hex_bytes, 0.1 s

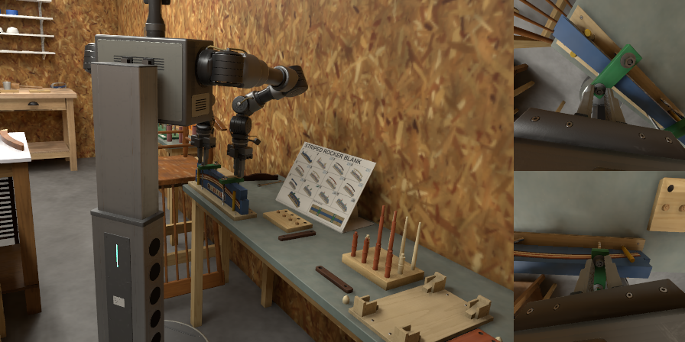R -50 515 1790, 0 100 0, 72 0 -70, 20. L -223 514 1956, -1 100 0, 84 1 -54, 20. Base. Camera 667, 1 27 96, 100 -5 0

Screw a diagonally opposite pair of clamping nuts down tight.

7FB7FF80A800806539D1D7F98018008077ED535D1B800800800
